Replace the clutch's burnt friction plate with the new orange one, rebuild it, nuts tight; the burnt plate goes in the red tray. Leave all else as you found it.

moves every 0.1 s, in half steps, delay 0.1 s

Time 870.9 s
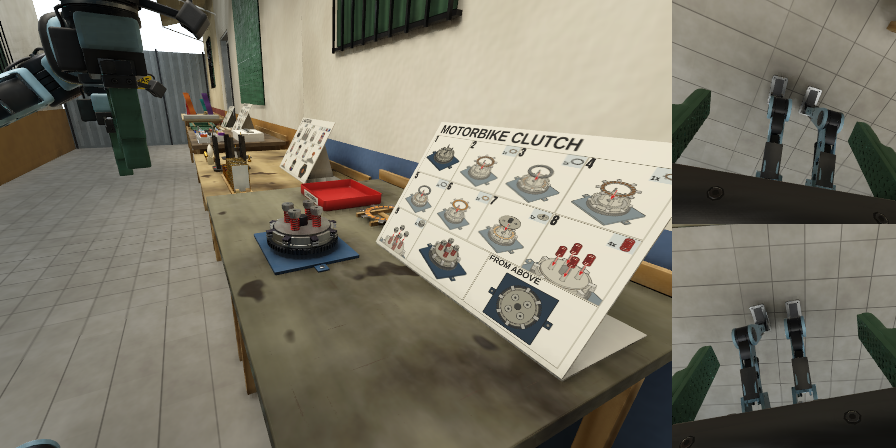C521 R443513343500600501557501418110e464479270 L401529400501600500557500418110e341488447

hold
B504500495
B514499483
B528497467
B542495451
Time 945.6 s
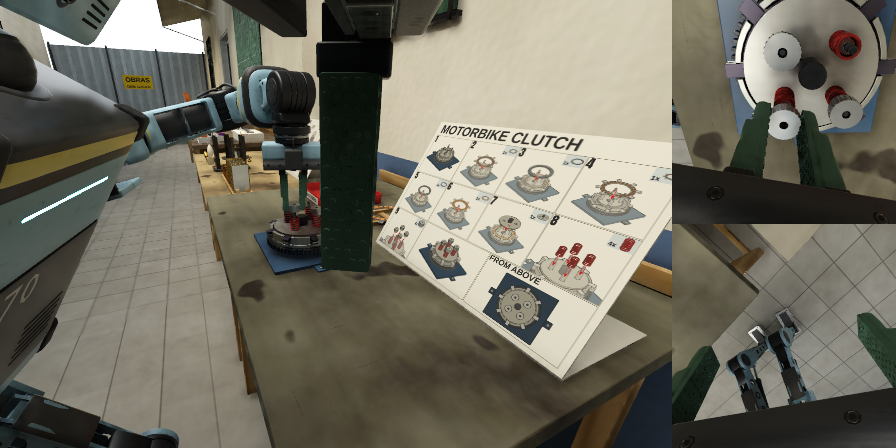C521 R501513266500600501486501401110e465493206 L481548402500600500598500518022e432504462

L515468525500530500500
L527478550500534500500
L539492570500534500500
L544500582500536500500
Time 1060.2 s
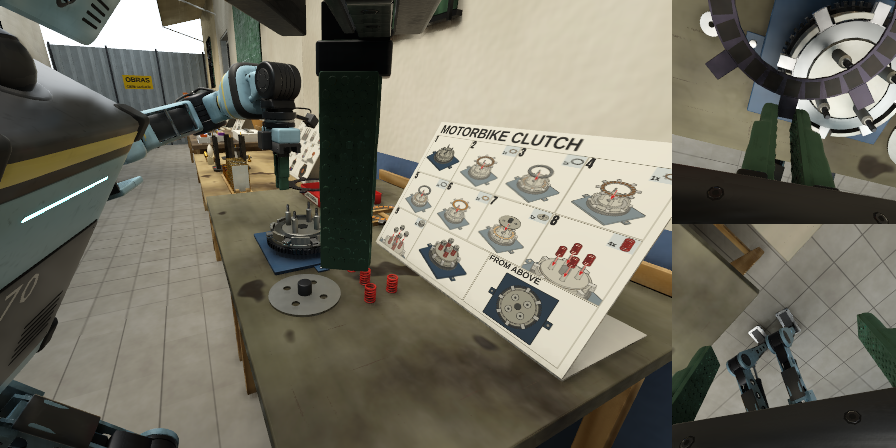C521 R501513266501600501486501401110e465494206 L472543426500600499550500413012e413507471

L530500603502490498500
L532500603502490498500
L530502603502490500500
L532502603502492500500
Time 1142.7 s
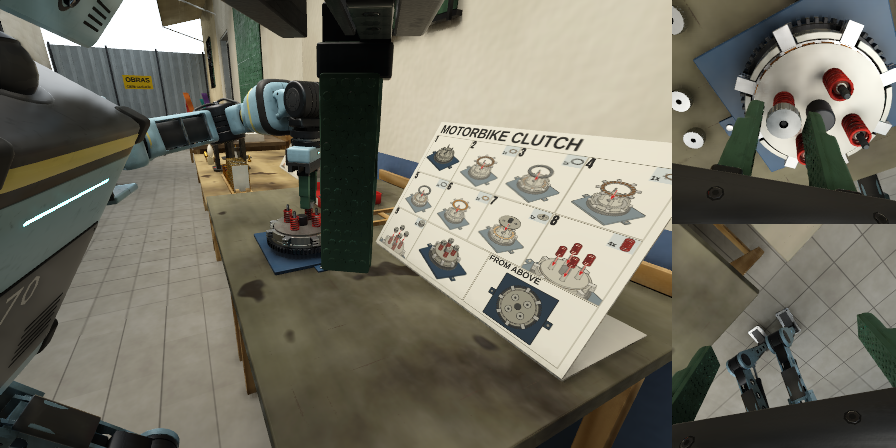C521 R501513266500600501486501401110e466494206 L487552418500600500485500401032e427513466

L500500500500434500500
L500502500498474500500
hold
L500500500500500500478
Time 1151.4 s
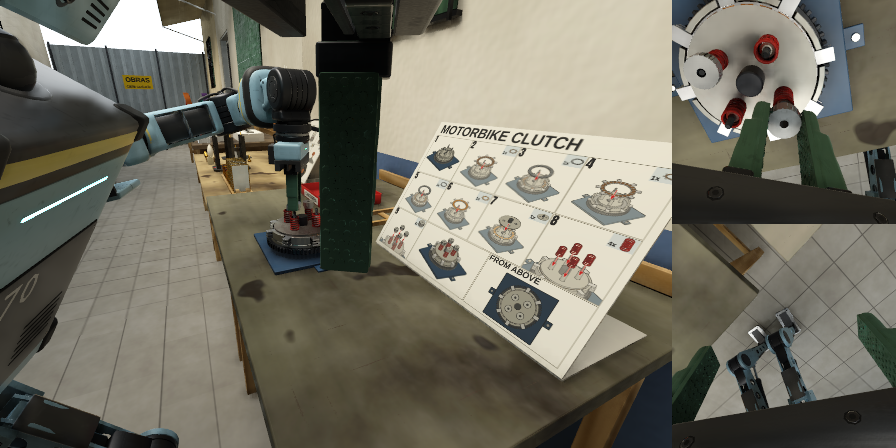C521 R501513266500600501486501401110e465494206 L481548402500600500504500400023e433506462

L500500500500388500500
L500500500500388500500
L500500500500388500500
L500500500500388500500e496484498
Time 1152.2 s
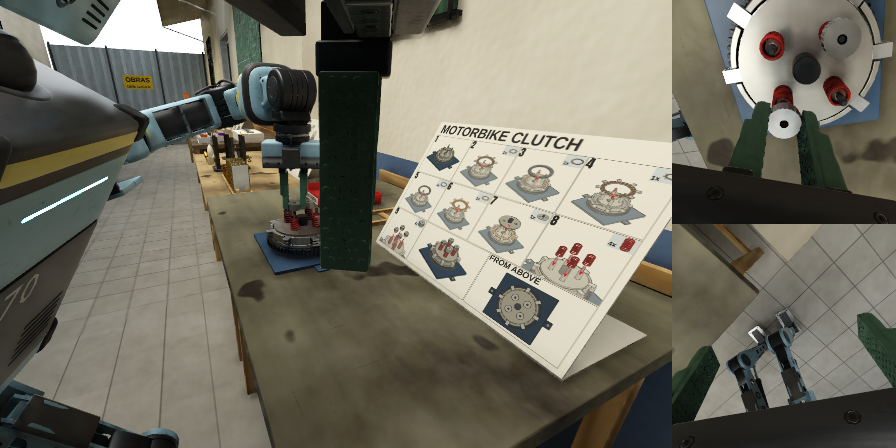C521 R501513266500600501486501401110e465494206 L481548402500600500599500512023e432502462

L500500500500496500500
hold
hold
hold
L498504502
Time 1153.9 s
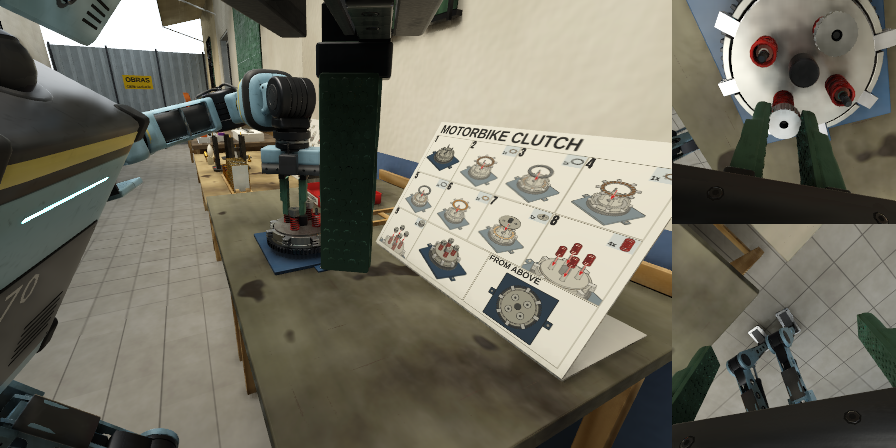C521 R501513266500600501486501401110e466494206 L481551402500600500598500480022e432504462

L500502500498612500500e502508500
L500500500498612500500
L500500500498614500500
L500500500500614500500e502506500
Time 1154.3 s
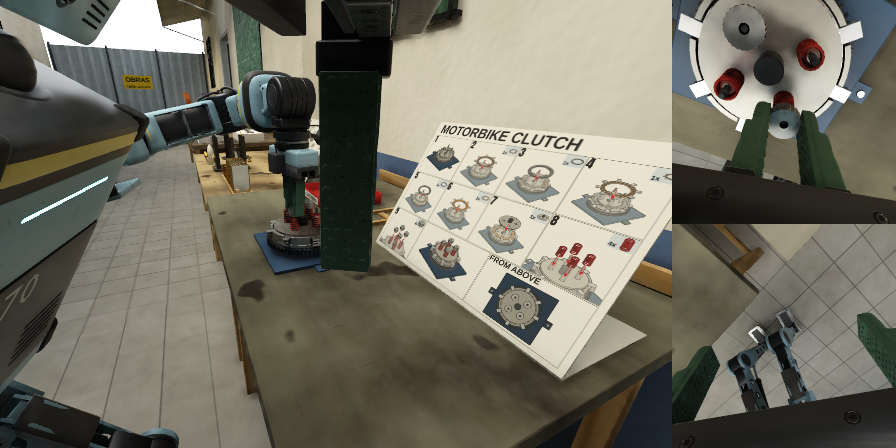C521 R501513266500600501486501401110e465494206 L481551402500600500551500414022e432506462

L500500500500612500500
L500500500498612500500
L500500500498612500500
L500500500498612500500e502504498
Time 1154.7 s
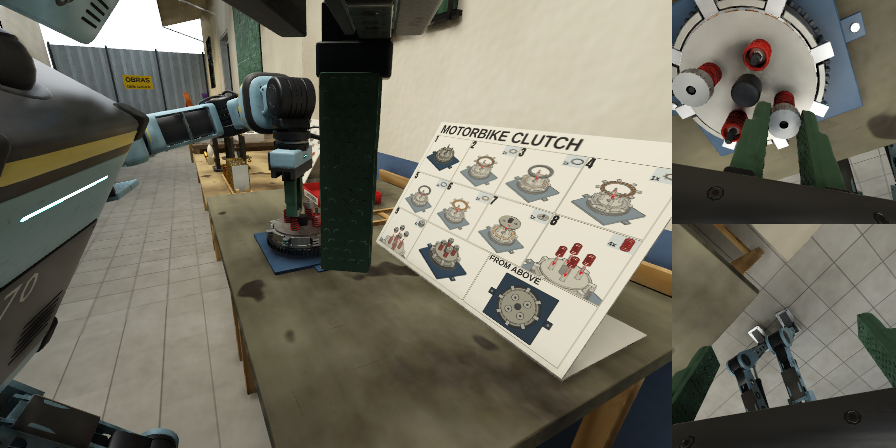C521 R501513266500600501486501401110e465494206 L481551402500600500470500405022e433508462

L500500500498612500500
L500500500498614500500
L500500500498612502500
L500500500500612502500e502504502
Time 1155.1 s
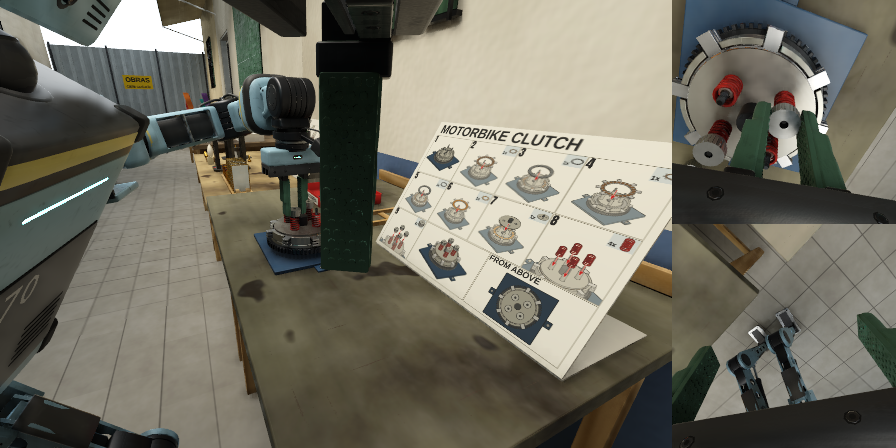C521 R501513266500600501486501401110e466494206 L481551402500600500409500458022e433510463

L500500500498614500500
L500500500498614500500
L500500500500612500500
L500500500500612500500e502506500
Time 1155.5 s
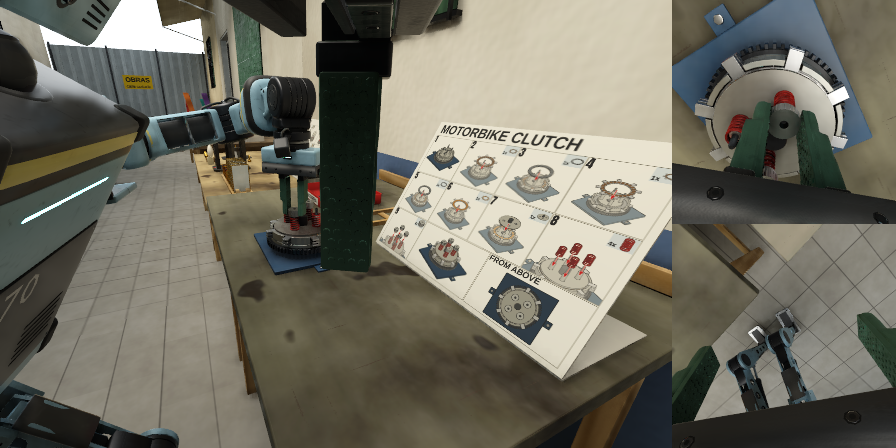C521 R501513266500600501486501401110e465494206 L481551402500600500408500540022e434512462

L500500500498612500500
L500500500498614500500
L500500500498612500500e500502500
L500500500498612500500
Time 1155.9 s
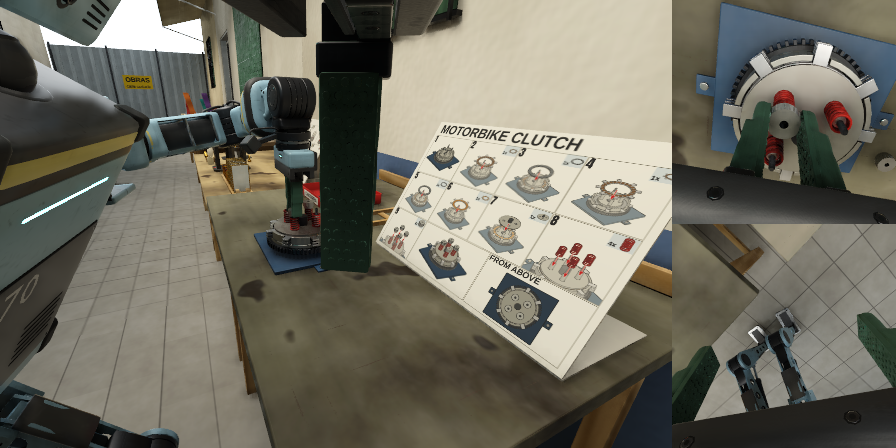C521 R501513266500600501486501401110e466494206 L481551402500600500468500595022e434514462

L500500500498612500500
L500500500498604500500
L500500500498566500500
L500500500498526500500
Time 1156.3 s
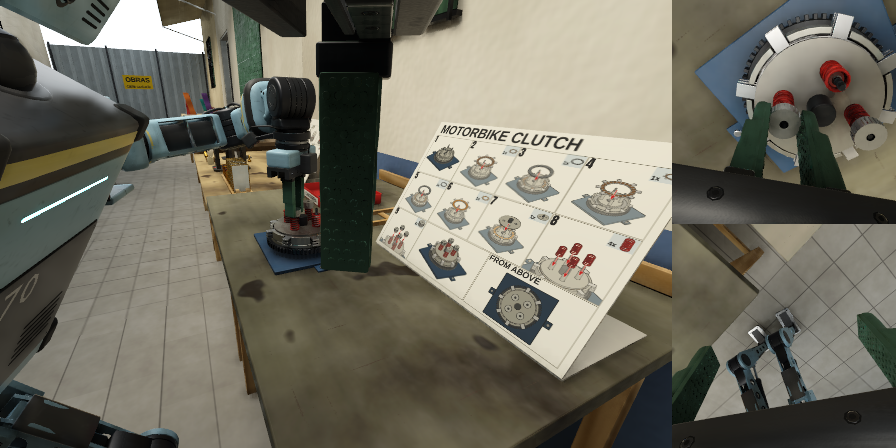C521 R501513266500600501486501401110e465494206 L481551402500600500543500590022e435515462

hold
hold
L500500500500500500510
hold
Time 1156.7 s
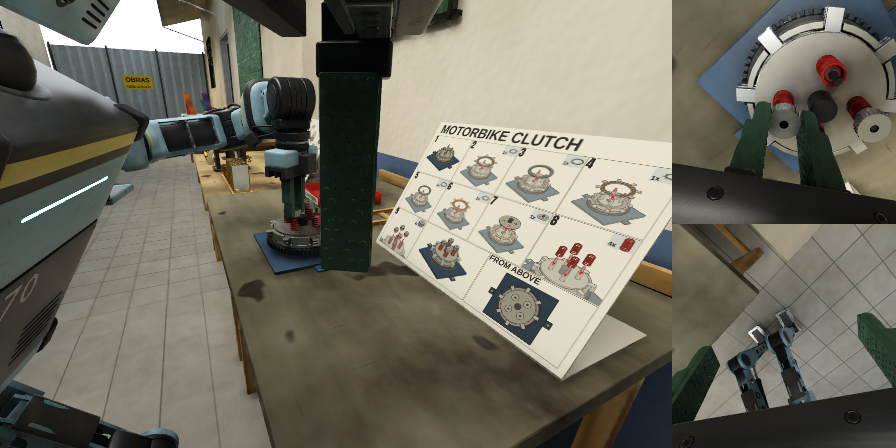C521 R501513266500600501486501401110e465494206 L481551402500600500548500588023e435516462

hold
hold
L500500500500492500500
L500500500500454500500e496490502
L500500500500412500500
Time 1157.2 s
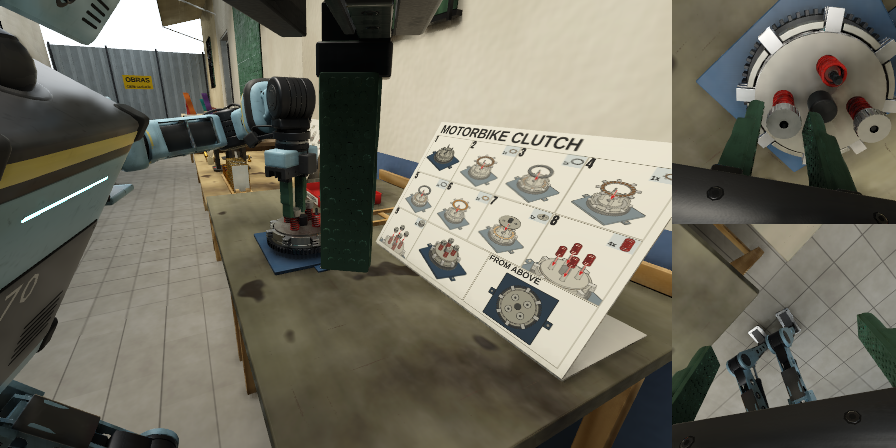C521 R501513266500600501486501401110e465494206 L481551402500600500546500589032e435516462

L500500500500392500500
L500500500500388500500e498490500
L500500500500386500500
L500500500502388500500
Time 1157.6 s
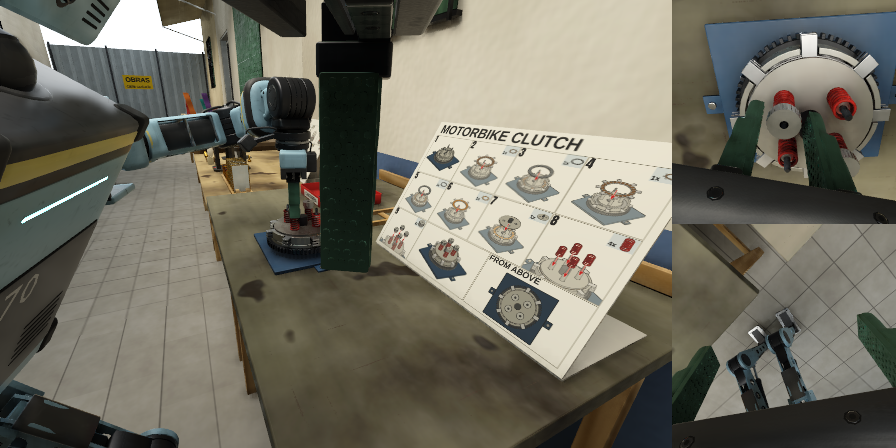C521 R501513266500600501486501401110e465494206 L481551402500600500475500597032e434514462

L500500500502386500500
L500500500500386500500e498490500
L500500500500388500500
L500500500500388500500
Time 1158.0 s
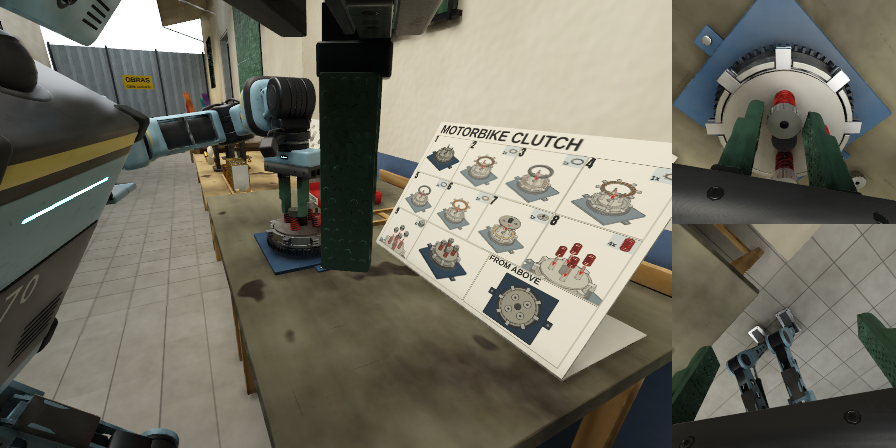C521 R501513266500600501486501401110e466494206 L481551402500600500411500546032e434512462

L500500500500386500500e498488500
L500500500502386500500
L500500500502388500500
L500502500500388500500e496490500
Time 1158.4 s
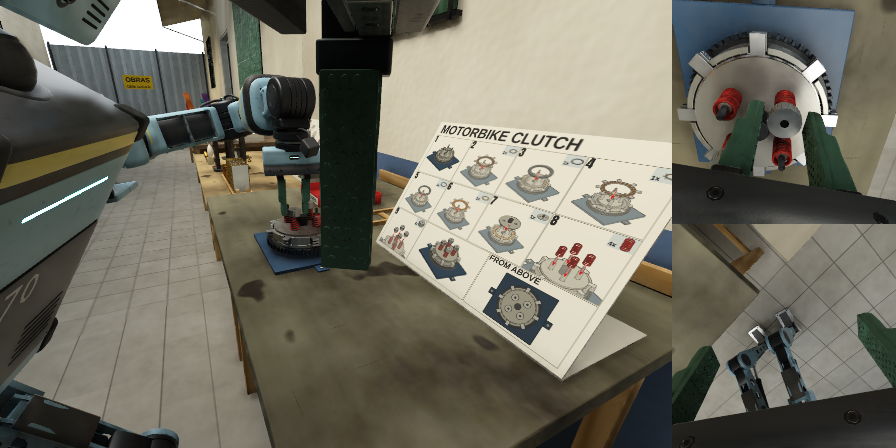C521 R501513266501600501486501401110e465494206 L481551403500600500407501464032e433510462

L500500500500388500500
L500498500500388500500
L500500500500388500500
L500500500500386500500e496488500
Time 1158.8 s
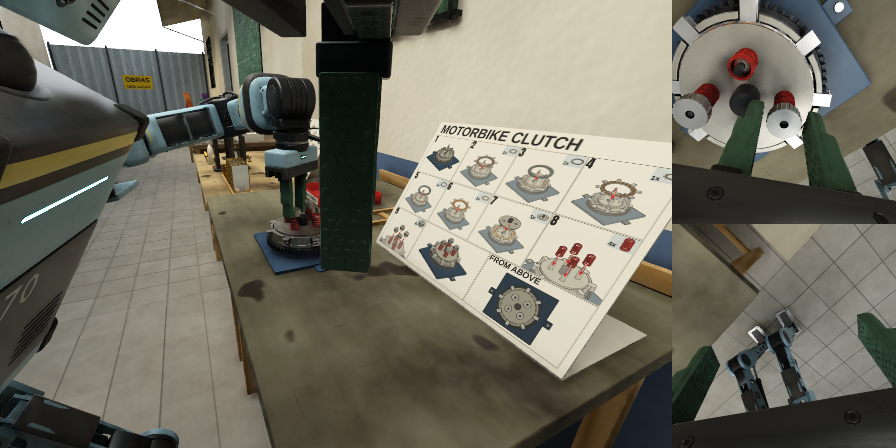C521 R501513266500600501486501401110e465494206 L481551402500600500463500407032e433508462

L500500500500386500500
L500500500500388500500
L500500500500388500500e498488498
L500500500500388500500
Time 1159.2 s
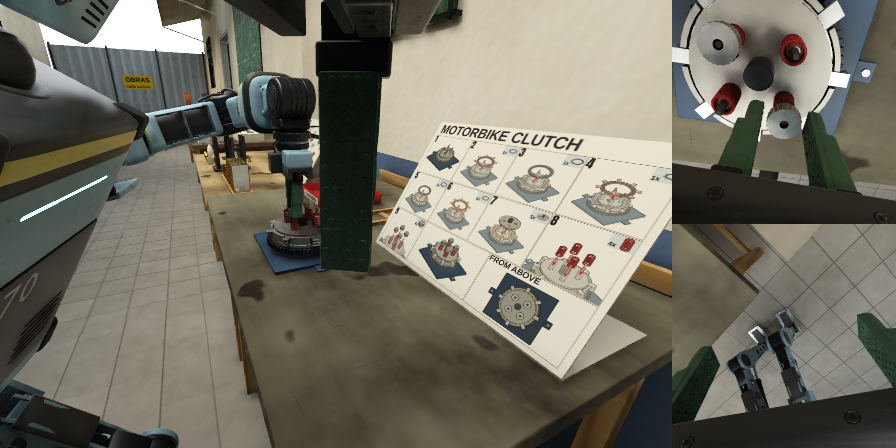C521 R501513266500600501486501401110e465494206 L481551402500600500545500411032e432507462

L500500500500386500500
L500500500500388500500
L500500500502388500500e496486500
L500500500502396500500
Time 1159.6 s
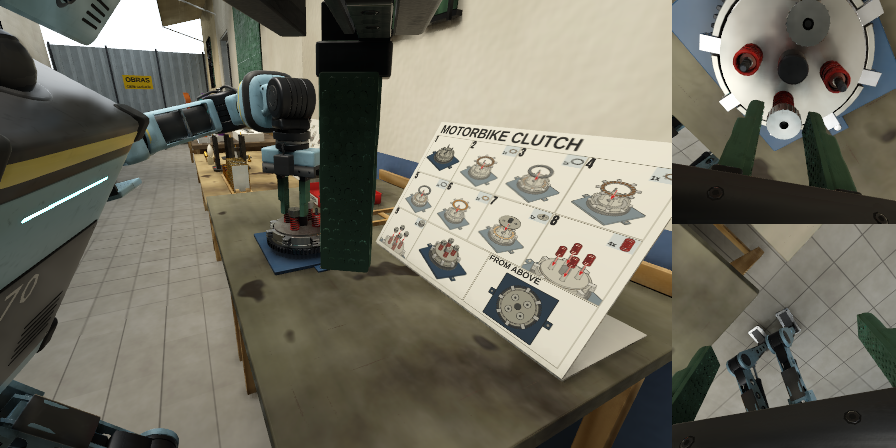C521 R501513266500600501486501401110e465494206 L481551402500600500596500473032e432505462

L500498500500434500500
L500500500500474500500
L500500500
L500500500500502500478
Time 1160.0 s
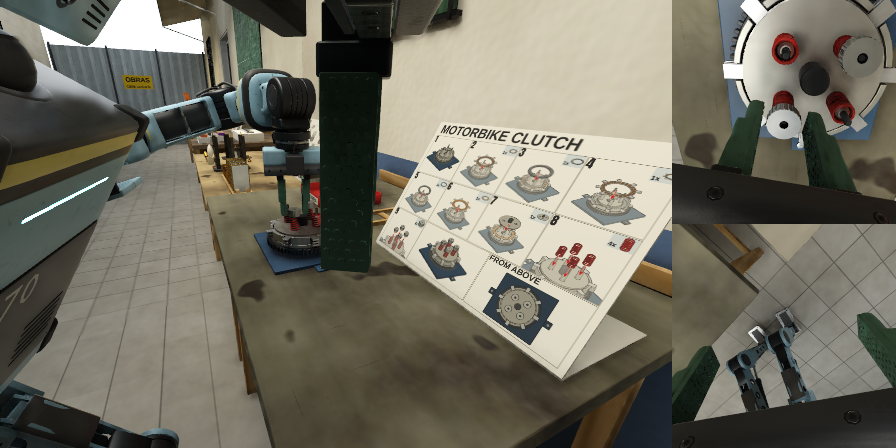C521 R501513266500600501486501401110e466494206 L481551403500600500597500524032e432503462

hold
L500500500
hold
L500500500500508500500
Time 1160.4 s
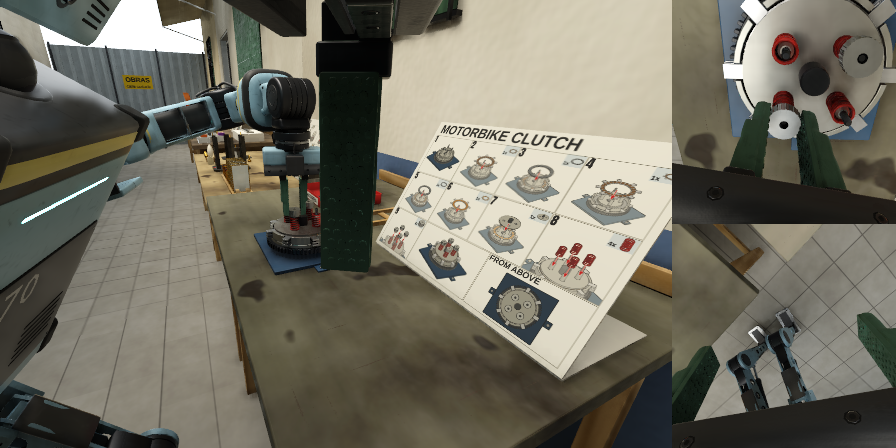C521 R501513266500600501486501401110e466494206 L481551403500600500597500523022e432503462

L500500500500546500500
L500500500498588500500e500502500
L500500500498608500500
L500500500500612500500
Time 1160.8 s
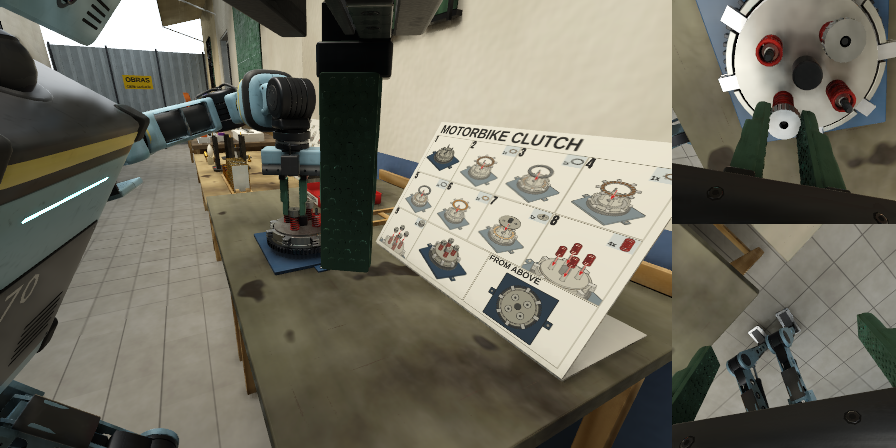C521 R501513266500600501486501401110e466494206 L481551403500600500599500490022e432504462

L500500500500612500500
L500500500498612500500e502508500
L500500500498612500500
L500500500500612500500
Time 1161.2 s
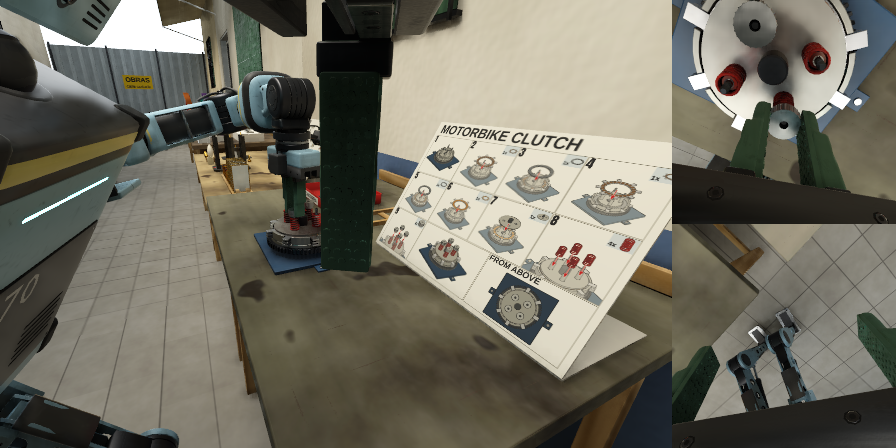C521 R501513266500600501486501401110e465494206 L481551402500600500559500420022e432506462

L500500500500614500500
L500500500498612500500e500504500
L500500500500612500500
L500500500500612500500
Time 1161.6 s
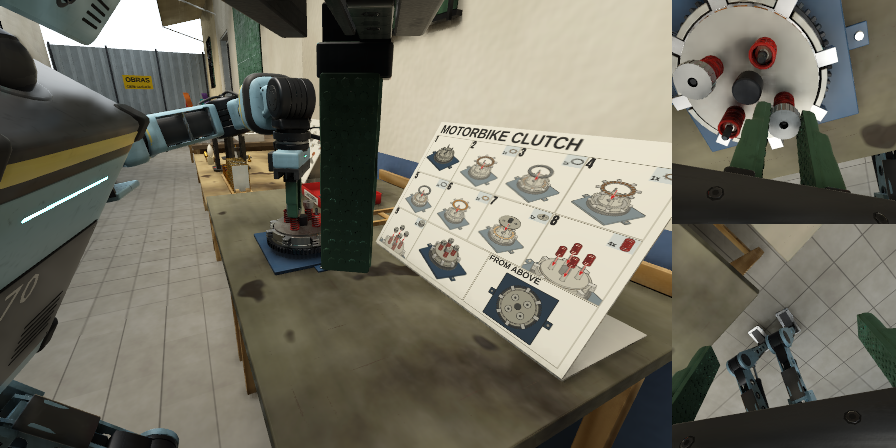C521 R501513266500600501486501401110e465494206 L481551402500600500480500402022e433508462

L500500500498614502500
L500500500498612502500e502506500
L500500500498612500500
L500500500498614500500
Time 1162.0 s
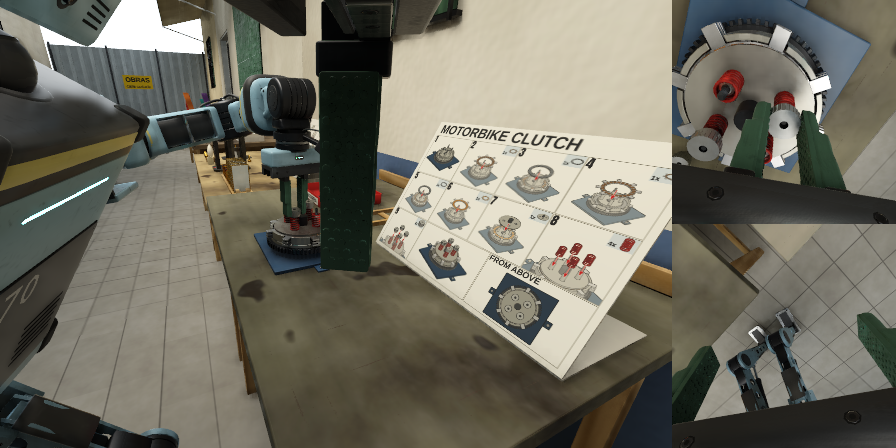C521 R501513266500600501486501401110e466494206 L481551402500600500414500449022e433510462

L500500500498614500500e502510500
L500500500500612500500
L500500500500612500500e502508500
L500500500498614500500
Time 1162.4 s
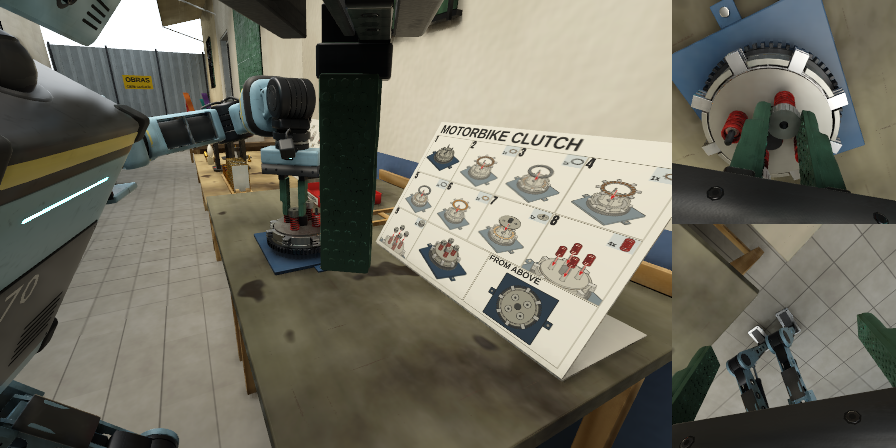C521 R501513266500600501486501401110e466494206 L481551402500600500405500530022e434512462

L500500500498614500500e500504500
L500500500500612500500
L500500500500612500500
L500500500498614500500e500506500
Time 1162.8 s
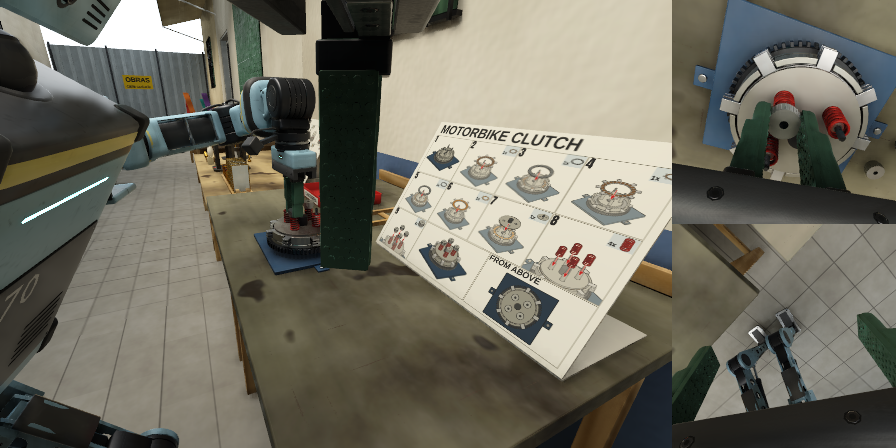C521 R501513266501600501486501401110e465494206 L481551402500600500458500591022e434513462

L500500500498614500500
L500500500498604500500
L500500500500566500500
hold
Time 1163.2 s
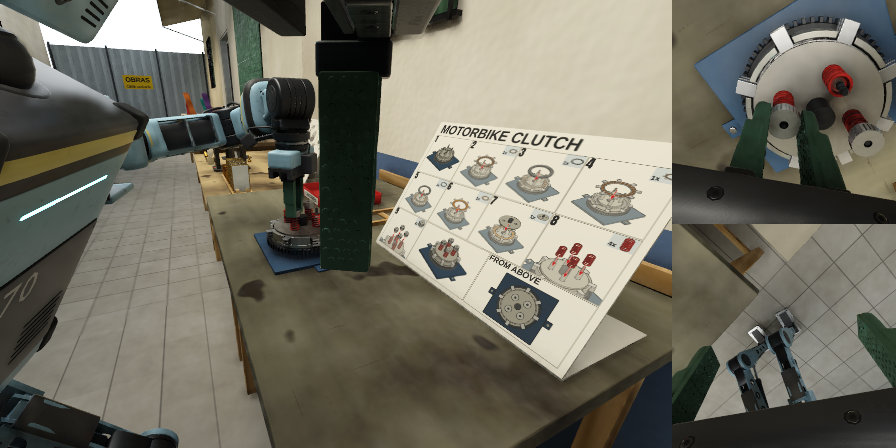C521 R501513266500600501486501401110e465494206 L481551402500600500538500592022e435515462

L500500500500504500500
hold
hold
L500500500500500500510
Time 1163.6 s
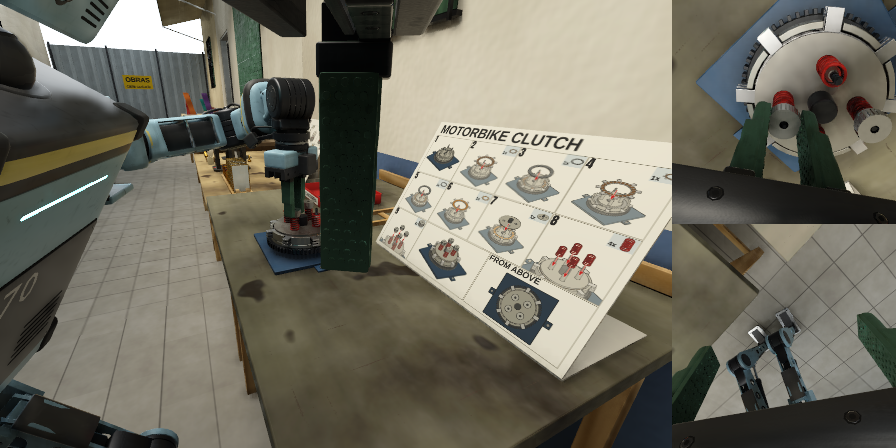C521 R501513266500600501486501401110e465494206 L481551402500600500548499588022e435516462

hold
hold
hold
L500500500500492500500
L500500500500454500500
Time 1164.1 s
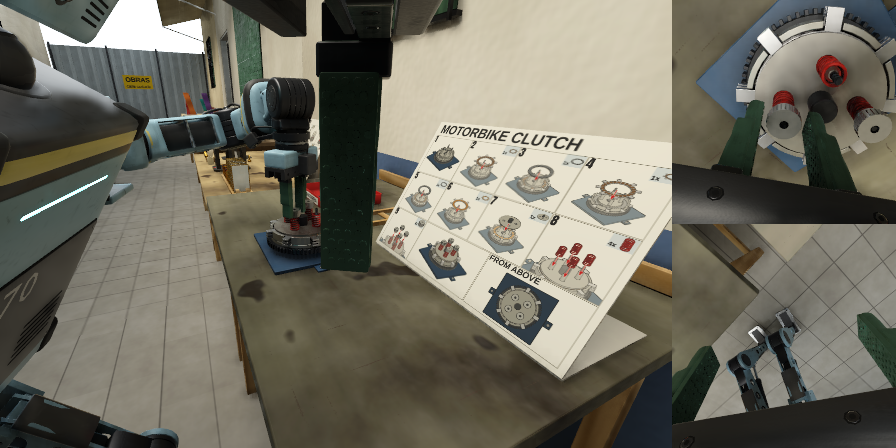C521 R501513266500600501486501401110e465494206 L481551402500600500548499588032e435516462

L500500500500412500500e498488500
L500500500500390500500
L500500500500386500500
L500500500500388500500
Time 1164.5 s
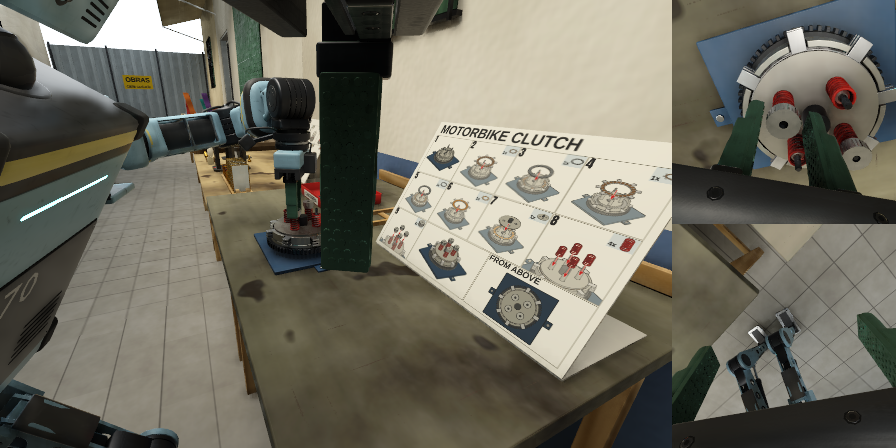C521 R501513266500600501486501401110e465494206 L481551402500600500495500600032e434514462

L500500500500388500500e498488500
L500500500500388500500
L500498500502388500500
L500498500502388500500e500492500
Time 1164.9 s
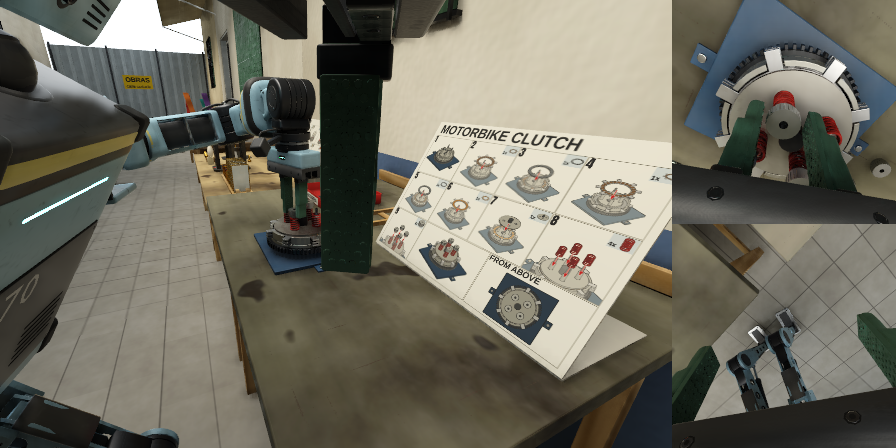C521 R501513266500600501486501401110e466494206 L481552402500600500423500564032e434513462

L500500500500386500500
L500500500500386500500e498490500
L500500500500388500500
L500500500500388500500
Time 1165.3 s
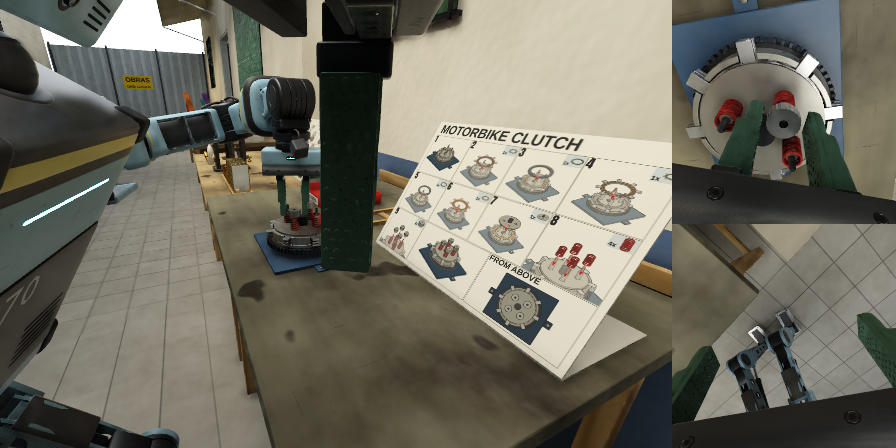C521 R501513266500600501486501401110e466494206 L481551403500600500401500485032e433511462

L500502500500388500500e498490498
L500500500500388500500
L500500500500388500500
L500500500500386502500e500490498
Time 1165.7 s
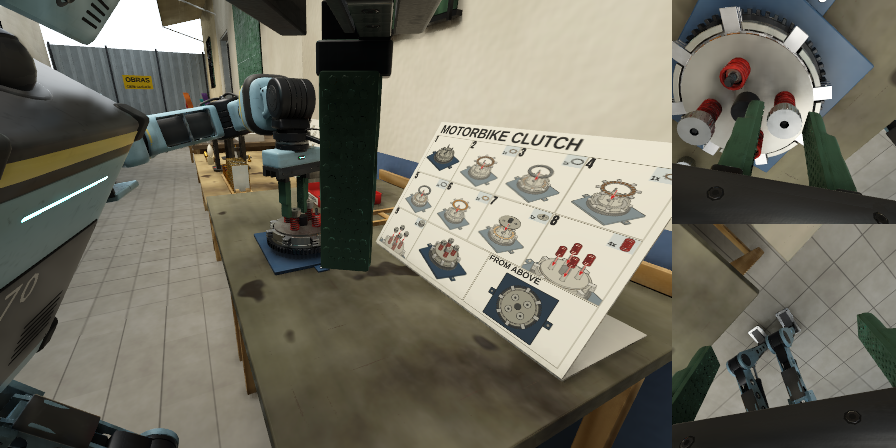C521 R501513266500600501486501401110e465494206 L481551402500600500445500417032e433509463

L500500500500388500500
L500500500502388500500
L500500500502388500500e500490498
L500500500500388500500
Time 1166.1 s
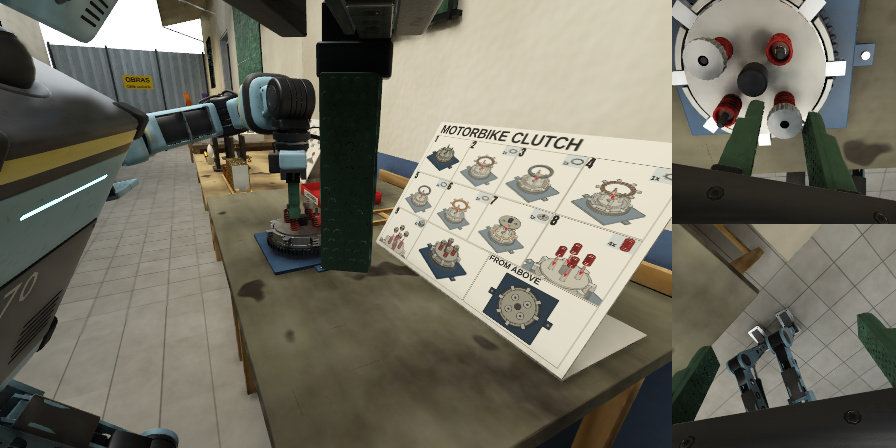C521 R501513266500600501486501401110e465493206 L481551403500600500525500403032e433508463

L500500500500386500500e494484501
L500500500500386500500
L500498498500388500500
L500498500500388500500
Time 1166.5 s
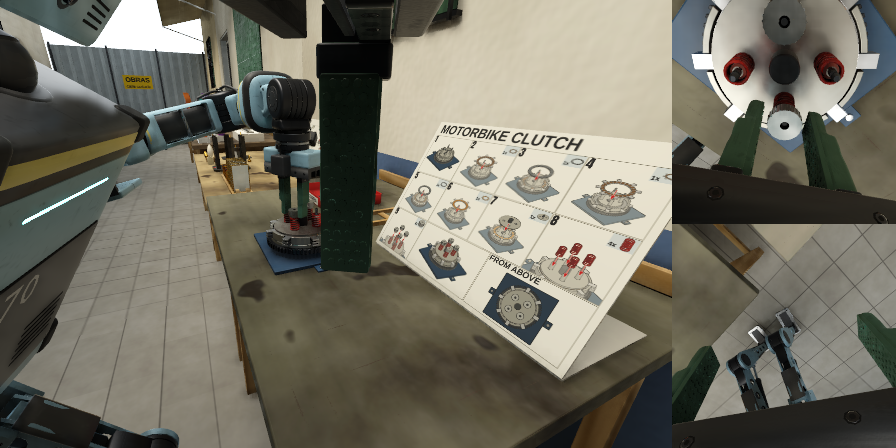C521 R501513266500600501486501401110e466494206 L481552403500600500589500454032e432505462

L500500500502394500500e500490498
L500500500502434500500
L500500500500476500500
hold
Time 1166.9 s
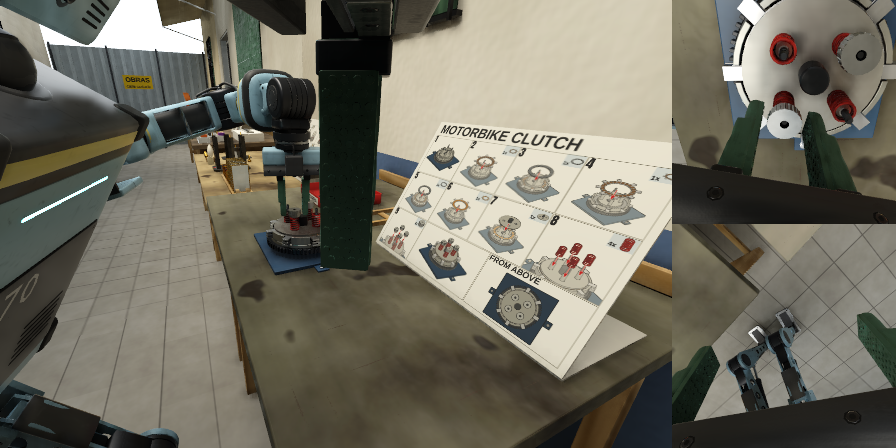C521 R501513266501600501486501401110e465494206 L481551402500600501598500522032e432503462

L500500500500500500478
hold
hold
L500500500
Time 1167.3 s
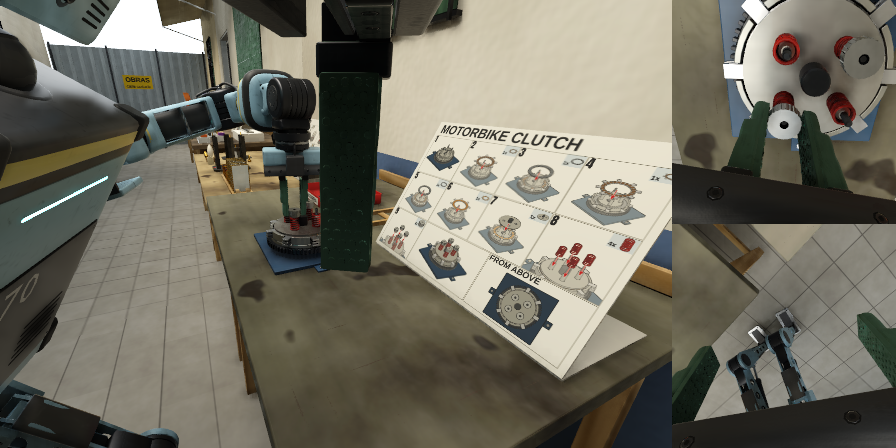C521 R501513266500600501486501401110e465494206 L481551402500600500597500524023e432503462

L500500500500508500500
L500500500500548500500
L500500500498590500500e502508500
L500500500498608500500
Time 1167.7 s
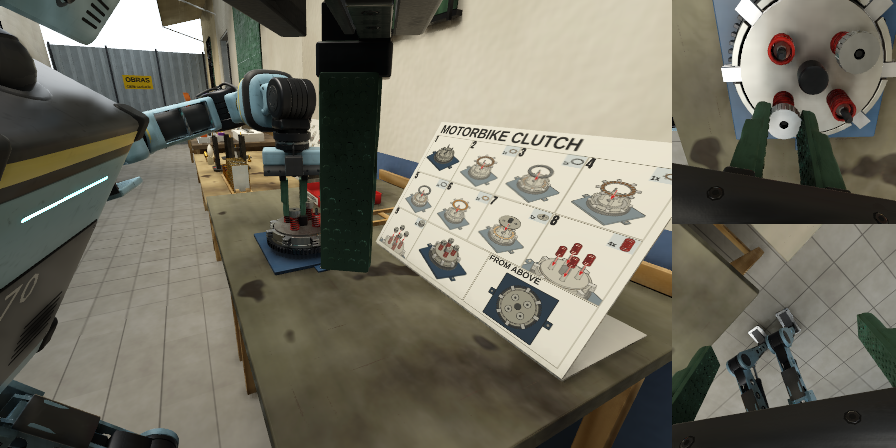C521 R501513266500600501486501401110e465494206 L481551402500600500600500509022e432504462

L500500500498612500500e502508500
L500500500498612500500
L500500500498612500500
L500500500498612500500e504508498
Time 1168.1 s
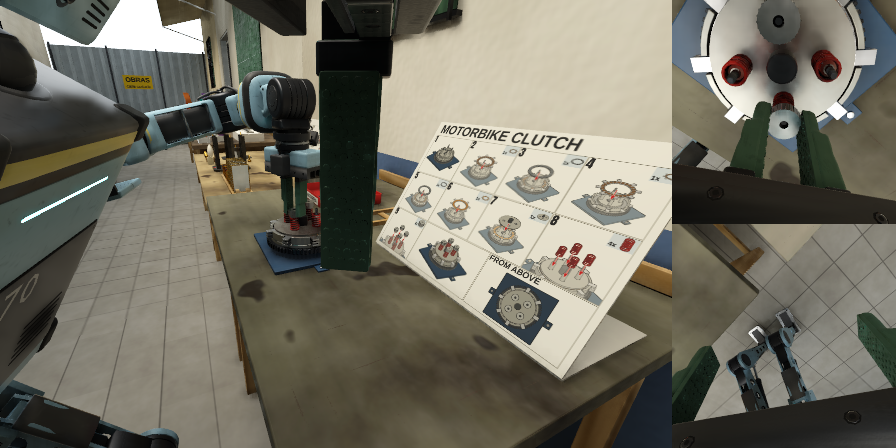C521 R501513266500600501486501401110e465494206 L481551402500600500575500433022e432506462

L500500500498614500500
L500500500498614500500
L500500500498612500500e502508500
L500500500498612500500
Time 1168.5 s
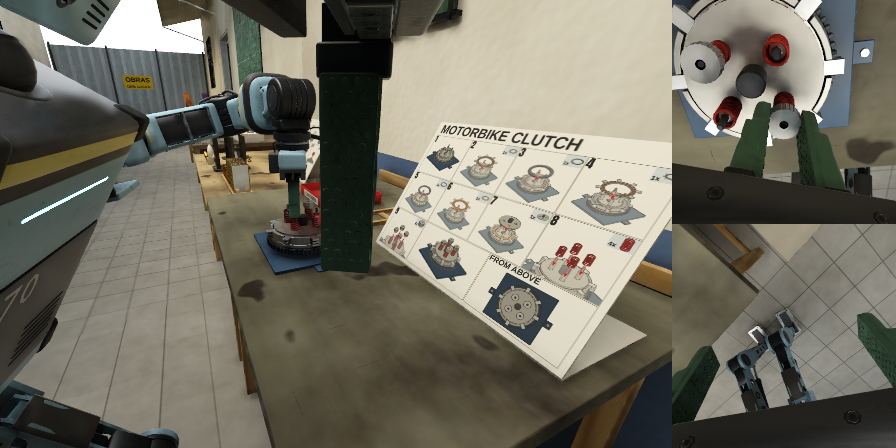C521 R501513266500600501486501401110e465494206 L481551402500600500500500400022e433508462

L500500500498612500500
L500500500498612500500e502508500
L500500500498612500500
L500500500498612500500
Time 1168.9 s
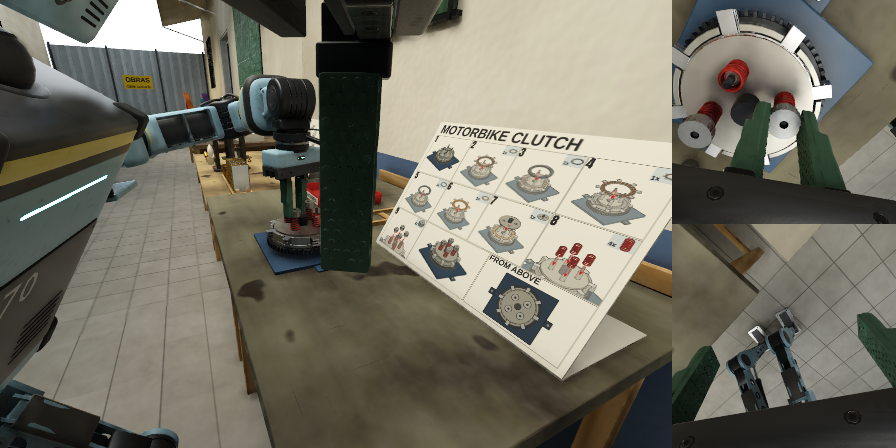C521 R501513266500600501486501401110e465494206 L481551402500600500426500433022e433510462

L500500500500612500500e502504500
L500500500500614500500
L500500500500612500500
L500500500500612502500e502504500
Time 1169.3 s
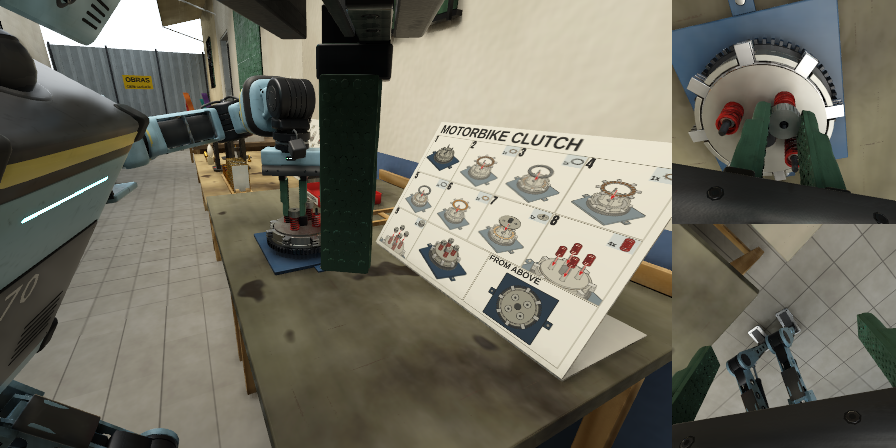C521 R501513266500600501486501401110e466494206 L481552402500600500401500510022e434511462

L500500500500614502500
L500500500498612500500
L500500500498612502500
L500500500500612500500e502506500
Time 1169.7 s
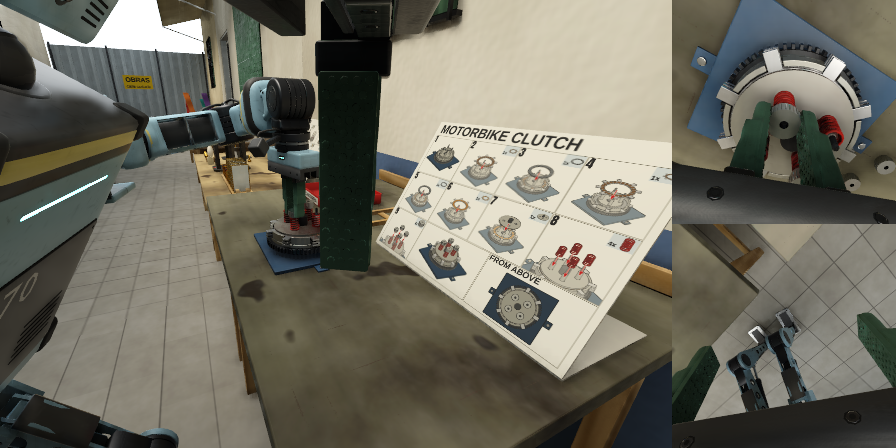C521 R501513266500600501486501401110e465494206 L481552402500600500440500580022e434513462

L500500500500612500500
L500500500498614500500
L500500500498606500500e500506500
L500500500498566500500
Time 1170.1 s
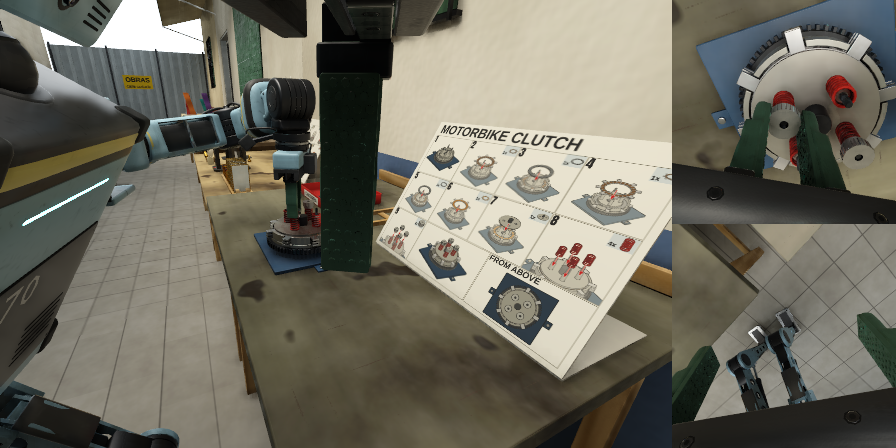C521 R501513266500600501486501401110e466494206 L481552402500600500520500598022e435515462

L500500500500524500500
hold
hold
L500500500500500500510
